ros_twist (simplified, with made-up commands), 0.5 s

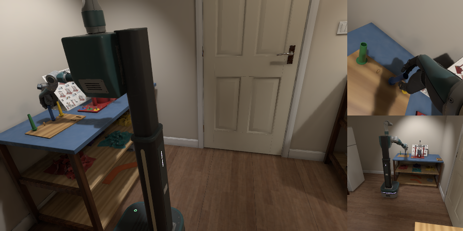R 730 -263 871, 1 0 -100, 100 1 1, 27, tips 15 25 124, 24 67 126, 6 68 126, -10 40 66, -22 39 60. Base. Camera -455 698 1349, 29 -86 -43, -96 -29 -7

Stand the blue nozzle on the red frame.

twist: {linear: {x: 0.000, y: 0.000, z: 0.000}, angular: {x: 0.00, y: 0.00, z: 0.00}}
gripper: {position: 0.010}
thumb: {thumb_x: 0.000, thumb_y: 0.013, thumb_z: 0.000}
index: {index_x: 0.000, index_y: -0.022, index_z: 0.000}
middle: {middle_x: 0.000, middle_y: -0.022, middle_z: 0.000}
ring: {ring_x: 0.000, ring_y: 0.000, ring_z: 0.000}
little: {little_x: 0.000, little_y: 0.000, little_z: 0.000}
cmd_vel: {linear: {x: 0.000, y: 0.000}, angular: {z: 0.000}}
